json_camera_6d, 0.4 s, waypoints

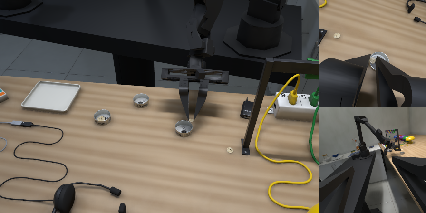R -411 -331 774, 99 13 -11, -17 69 -70, 66. L 72 20 661, -8 100 -4, -99 -8 15, 10. Camera 510, -2 -73 -69
{"right": {"position": [-0.411, -0.331, 0.774], "rotation": [0.015, -0.712, -0.702, -0.166, 0.691, -0.703], "gripper": 0.066}, "left": {"position": [0.072, 0.020, 0.661], "rotation": [-0.147, -0.056, -0.988, -0.986, -0.076, 0.151], "gripper": 0.010}}

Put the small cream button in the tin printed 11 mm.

{"right": {"position": [-0.411, -0.331, 0.774], "rotation": [0.013, -0.711, -0.704, -0.166, 0.692, -0.702], "gripper": 0.066}, "left": {"position": [0.056, 0.041, 0.667], "rotation": [-0.139, 0.017, -0.990, -0.987, -0.089, 0.137], "gripper": 0.008}}
